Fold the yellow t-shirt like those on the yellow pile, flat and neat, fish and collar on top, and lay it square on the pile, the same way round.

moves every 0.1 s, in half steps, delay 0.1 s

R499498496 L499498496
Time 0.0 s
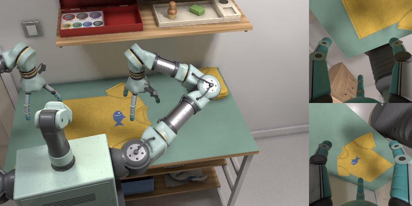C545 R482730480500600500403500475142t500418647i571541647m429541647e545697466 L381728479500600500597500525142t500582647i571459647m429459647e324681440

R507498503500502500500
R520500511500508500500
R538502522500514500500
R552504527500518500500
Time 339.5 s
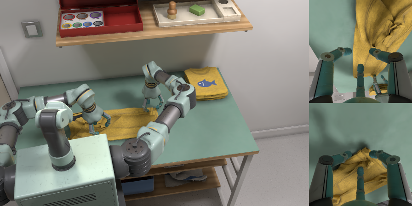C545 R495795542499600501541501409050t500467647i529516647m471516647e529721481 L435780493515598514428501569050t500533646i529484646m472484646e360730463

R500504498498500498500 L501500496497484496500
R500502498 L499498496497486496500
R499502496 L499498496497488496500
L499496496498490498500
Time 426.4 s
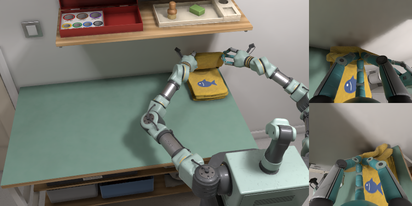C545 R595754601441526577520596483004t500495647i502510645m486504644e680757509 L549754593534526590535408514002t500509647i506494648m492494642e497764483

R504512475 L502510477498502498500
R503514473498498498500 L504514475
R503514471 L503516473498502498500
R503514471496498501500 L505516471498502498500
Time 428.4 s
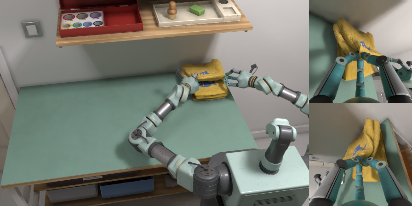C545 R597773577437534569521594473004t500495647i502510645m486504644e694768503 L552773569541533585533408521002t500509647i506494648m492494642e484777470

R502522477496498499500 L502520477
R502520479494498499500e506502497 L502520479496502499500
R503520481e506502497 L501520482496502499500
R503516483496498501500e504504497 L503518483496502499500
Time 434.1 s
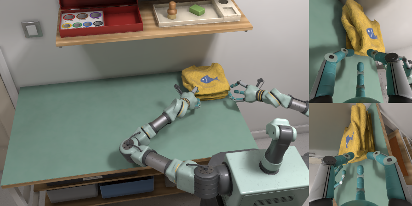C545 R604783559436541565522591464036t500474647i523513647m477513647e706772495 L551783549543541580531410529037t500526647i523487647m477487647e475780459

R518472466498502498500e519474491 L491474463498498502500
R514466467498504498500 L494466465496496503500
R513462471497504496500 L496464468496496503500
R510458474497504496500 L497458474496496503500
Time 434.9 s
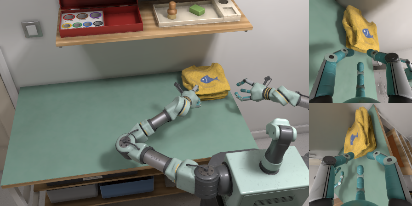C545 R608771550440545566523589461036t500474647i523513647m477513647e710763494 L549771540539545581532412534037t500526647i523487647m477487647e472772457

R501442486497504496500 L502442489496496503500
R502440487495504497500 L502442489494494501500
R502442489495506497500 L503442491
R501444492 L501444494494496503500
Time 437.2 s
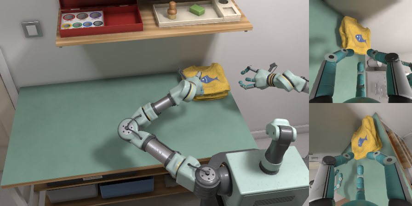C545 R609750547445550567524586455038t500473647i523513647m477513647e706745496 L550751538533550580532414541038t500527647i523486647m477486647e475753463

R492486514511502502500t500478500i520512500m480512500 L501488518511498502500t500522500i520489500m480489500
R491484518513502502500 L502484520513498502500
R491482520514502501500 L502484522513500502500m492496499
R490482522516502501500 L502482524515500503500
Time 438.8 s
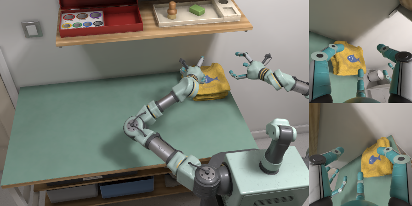C545 R603740563447525581521597484090t500447647i546527647m454527647e698749501 L550740555528525593537408514090t500553647i546474647m454474647e480757469

L500494502
hold
hold
R505500503500498500500 L494502499498502500500
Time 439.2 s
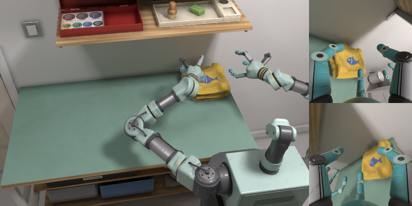C545 R602739564447522582520597487090t500447647i546527647m454527647e698749501 L550739557527522594537408511090t500553647i546474647m454474647e481758470

R508504511498498500500 L488506502498504498500
R514510520496496501500 L479512506496504499500
R517514525496496501500 L475516507495506497500
R520516531496494501500 L469520510495506497500
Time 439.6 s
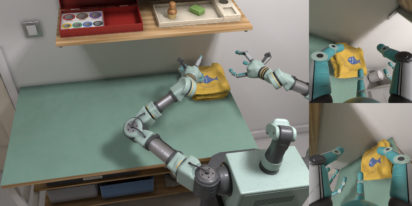C545 R604741567446523581520597486090t500447647i546527647m454527647e698750501 L548741557529524593537408512090t500553647i546474647m454474647e480759469

R520518533496494501500 L467524510495508497500
R521520537494494501500e508514497 L466528512493508497500
R521524539494494501500e506512497 L464528513493508495500
R522526541494494501500e506512497 L462532515491508496500
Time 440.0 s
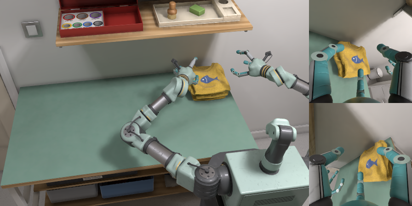C545 R607745573443526578521596483090t500447647i546527647m454527647e700753500 L542746560533527590536408514090t500553647i546474647m454474647e477762465

R520532541492494501500 L462536517491508496500
R518532544492492501500 L463536519491508496500
R516534544492492501500 L467536520491510496500
R516536542492492501500 L467538520491510496500
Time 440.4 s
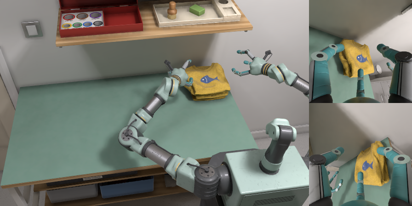C545 R610750580440529574521596480090t500447647i546527647m454527647e701755500 L536752563539531587534408517090t500553647i546474647m454474647e474765462

R513536540492494503500 L469540522491510494500
R513540540492494503500 L471542521491508494500
R511540539494494501500 L474542523493508493500
R509540537494494501500 L476542523493508495500
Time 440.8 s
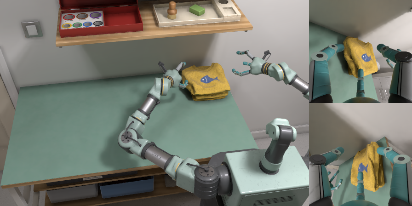C545 R612757588436531570520595476090t500447647i546527647m454527647e700758500 L531760567545534583532408521090t500553647i546474647m454474647e474768461

R506538533494494501500 L478538522493508495500
R506538531492494501500 L479538520491508496500
R507534527494494501500 L483536519491508496500
R504532524494494501500 L487532517493508495500
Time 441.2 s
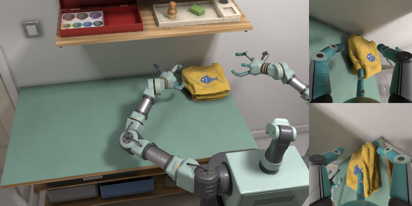C545 R613765594434534567521594473090t500447647i546527647m454527647e697761502 L527768571550536579530408524090t500553647i546474647m454474647e475770462

R504530522496496503500 L489528516495506497500
R501524518496496503500 L490524514495504497500
R501520514 L494518511
R501512506498498500500 L497510505498502498500
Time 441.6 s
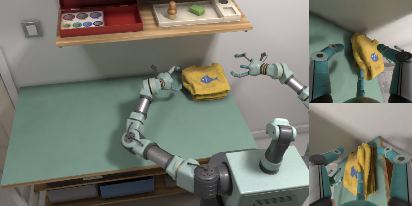C545 R614770598431535564520594471090t500447647i546527647m454527647e694764503 L525773574553538576529408526090t500553647i546474647m454474647e477772464

hold
R502498498 L500498498
hold
hold
Lt500499500
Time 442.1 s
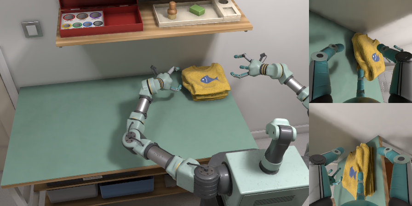C545 R614772599431535563520593471090t500447647i546527647m454527647e693765504 L525774575554538575529408526090t500553647i546474647m454474647e478773465

Lt500486503i496502503m504502503
Lt500464505i486506507m514508507
Lt500444499i474511508m521513508
Lt500434484i473511505m525515506
Lt500452481i481508502
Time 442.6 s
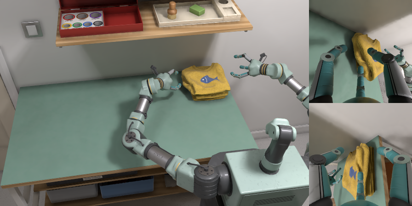C545 R614772599431535563520593471090t500447647i546527647m454527647e693765504 L525774575554538575529408526052t500518652i535478654m464480653e478773465

hold
Lt500489491i495502500
Lt500495496i495503499m505503499
Lt500496497
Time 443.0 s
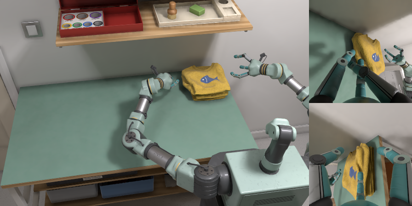C545 R614772599431535563520593471090t500447647i546527647m454527647e693765504 L525774575554538575529408526033t500470633i517486656m482490656e478773465

Rt500514503i495498503m504498503
Rt500536505i486494507m513492507
Rt500557498i474489508m524485508
Rt500567483i474489505m528483505
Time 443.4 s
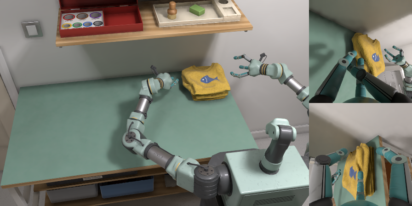C545 R614772599431535563520593471075t500462651i542525650m457525650e693765504 L525774575554538575529408526030t500466630i513488655m485492655e478773465

Rt500549481i481492502m520488502
hold
Rt500507495m505497499
Rt500505495i495497499
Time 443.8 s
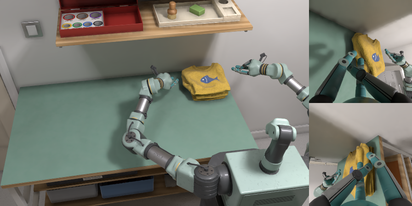C545 R614772599431535563520593471032t500526636i519516656m481510656e693765504 L525774575554538575529408526030t500466630i513488655m485492655e478773465

hold
R500498498 L502498498
Re494492503 Le503492504
Re494488501 L502500498e504488501
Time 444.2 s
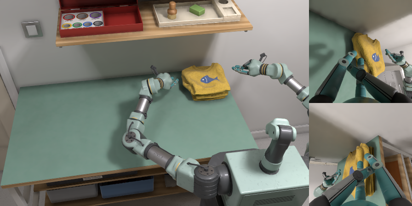C545 R614772599431535563520593471030t500533630i513513655m484508655e693765504 L525774575554538575529408526030t500466630i513488655m485492655e478773465

Re496484501 Le504482499
R501498496e494486499 Le506484499
Re494486499 Le506482499
Re494484499 Le508480499
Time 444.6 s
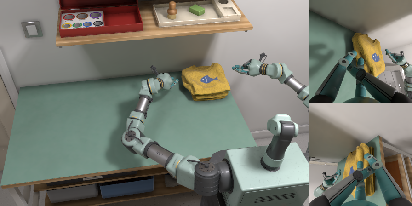C545 R614772599431535563521593470030t500533630i513513655m484508655e693762504 L525774575554538575529408526030t500466630i513488655m485492655e478770464

Re492480499 Le508478499
Re492482499 Le508480501
Re492482499 Le508482501
R499498496e490486500 L500496498e508484501
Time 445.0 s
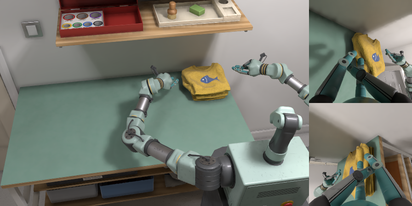C545 R614772599431535563521593471030t500533630i513513655m484508655e693759503 L525774575554538575529408526030t500466630i513488655m485492655e478766463

R499496496e490488500 Le509486503
R499494496e490492502
hold
hold
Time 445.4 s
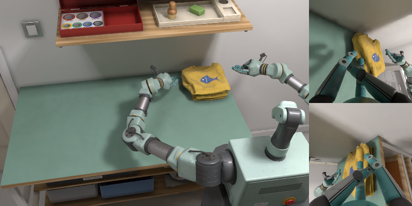C545 R614772599431535563521593471030t500533630i513513655m484508655e693756502 L524774575554538575529408526030t500466630i513488655m485492655e479764462

hold
hold
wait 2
Re499482504
Re501468506
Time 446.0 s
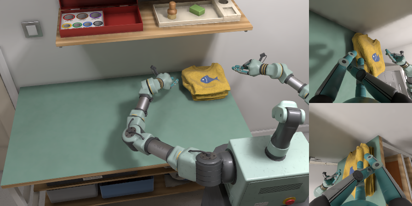C545 R614772599431535563521593471030t500533630i513513655m484508655e693756502 L525774575554538575529408526030t500466630i513488655m485492655e479764462

Re503450508
Re499454508
Re499452506
Re495460507
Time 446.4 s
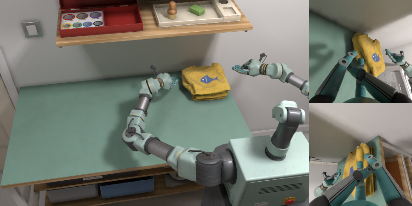C545 R614772599431535563520593471030t500533630i513513655m484508655e694749503 L524774575554538575529408526030t500466630i513488655m485492655e479763462

R499498496e490462510
Re489464508
hold
Re491476506
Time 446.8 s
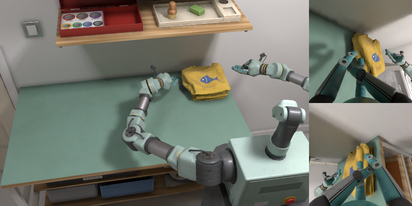C545 R614772599431535563520593471030t500533630i513513655m484508655e694741504 L524774575554538575529408526030t500466630i513488655m485492655e479763462

R499496496e491480506
Re489476506 Le505504505
hold
Re489484504 Le505502507
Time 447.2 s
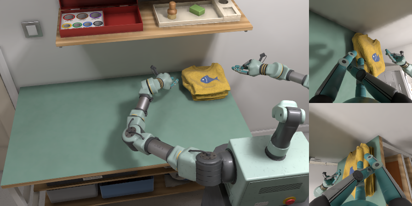C545 R614771599431535563520593471030t500533630i513513655m484508655e693736504 L524774575554538575529408526030t500466630i513488655m485492655e479763462

hold
Re487484504
R500500500500502500500 L502498500500498498500
R499502504500504500500 L501500506500494498500
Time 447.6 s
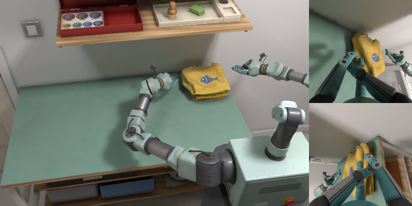C545 R614772599431535563520593471030t500533630i513513655m484508655e693733504 L525774575554538575529408526030t500466630i513488655m485492655e479764462

R499504508500508502500 L500502512500490498500
R498506513500512502500 L499506518499486496500
R499512514501514504500 L500510520499482496500
R497514517501516504500 L498512525499480494500
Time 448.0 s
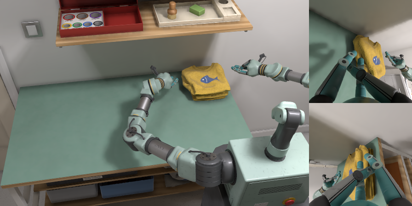C545 R614773601434535567518594470030t500533630i513513655m484508655e691732505 L524775577550538578525407528030t500466630i513488655m485492655e480764463

R495516519501518504500 L499512527501478494500
R496516521501520504500 L499512529501476492500
R496518523501520506500 L499514531503476491500
R494520523503520506500 L498516533502474489500
